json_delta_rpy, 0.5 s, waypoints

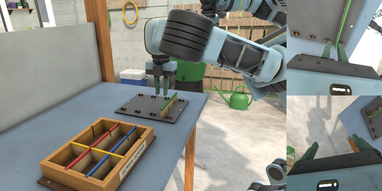R 504 15 1039, 0 0 -100, 0 100 0, 110. L 447 376 906, 0 1 -100, -90 -43 0, 22. Base. Camera -111 894 1207, 73 -56 -38, -62 -78 -6

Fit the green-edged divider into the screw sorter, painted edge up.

{"right": {"position": {"x": -0.1, "y": 0.1, "z": -0.1}}, "left": {"position": {"x": 8.9, "y": -51.2, "z": -0.5}, "rotation": {"roll": -0.5, "pitch": -0.2, "yaw": 0.2}}, "base": {"forward": -0.1, "left": 0.0, "turn_left": 0.0}}
